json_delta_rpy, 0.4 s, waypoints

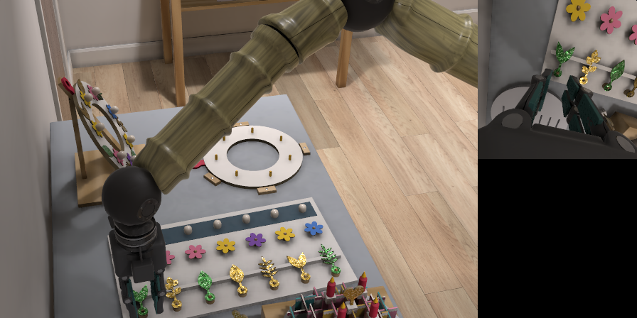R 847 108 68, 0 -1 -100, -93 -38 0, 30. Camera 617 842 961, 8 -78 -62, -99 -11 1

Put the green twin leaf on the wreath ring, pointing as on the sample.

{"arm": {"position": {"x": 2.6, "y": 2.7, "z": -35.6}, "rotation": {"roll": 0.1, "pitch": -0.2, "yaw": 0.1}}}
